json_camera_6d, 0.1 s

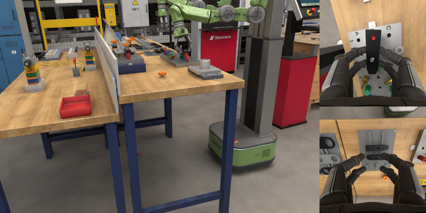R 23 -626 2005, 4 93 37, 28 34 -90, 36, tips 19 -26 146, 18 26 147, -18 26 147, -18 -26 146. L 156 -348 1579, 21 96 19, -98 22 -2, 23, tips 19 19 146, 18 -20 146, -18 -20 146, -18 19 145. Base. Camera 1225, -4 -93 -37
{"right": {"position": [0.023, -0.626, 2.005], "rotation": [0.960, -0.138, 0.242, 0.275, 0.342, -0.899], "gripper": 0.036, "thumb": [0.019, -0.026, 0.146], "index": [0.018, 0.026, 0.147], "middle": [-0.018, 0.026, 0.147], "ring": [-0.018, -0.026, 0.146]}, "left": {"position": [0.156, -0.348, 1.579], "rotation": [0.062, 0.183, -0.981, -0.975, 0.221, -0.021], "gripper": 0.023, "thumb": [0.019, 0.019, 0.146], "index": [0.018, -0.020, 0.146], "middle": [-0.018, -0.020, 0.146], "ring": [-0.018, 0.019, 0.145]}, "base": [0.000, 0.000, 0.000]}

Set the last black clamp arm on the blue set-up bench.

{"right": {"position": [0.023, -0.626, 2.005], "rotation": [0.960, -0.138, 0.242, 0.275, 0.342, -0.899], "gripper": 0.036, "thumb": [0.019, -0.026, 0.146], "index": [0.018, 0.026, 0.146], "middle": [-0.018, 0.026, 0.147], "ring": [-0.018, -0.026, 0.146]}, "left": {"position": [0.155, -0.350, 1.578], "rotation": [0.063, 0.182, -0.981, -0.975, 0.221, -0.021], "gripper": 0.008, "thumb": [0.019, -0.011, 0.130], "index": [0.018, 0.022, 0.120], "middle": [-0.018, 0.022, 0.121], "ring": [-0.018, -0.021, 0.121]}, "base": [0.000, 0.000, -0.001]}
